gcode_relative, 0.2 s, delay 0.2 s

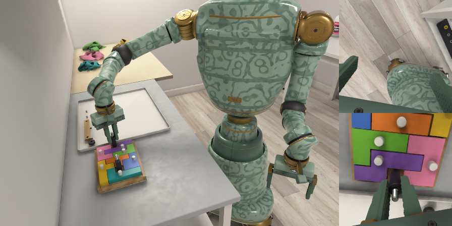R 523 -373 837, 0 0 -100, 90 -44 0, 18. L 401 254 710, 0 0 -100, 0 -100 0, 110. Base. Camera 1073 196 1373, -75 -42 -51, -45 89 -7

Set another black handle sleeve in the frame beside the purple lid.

T1 G91 G1 X-0.8 Y0.4 Z-0.6 A0.0 B0.0 C0.0 S0.0
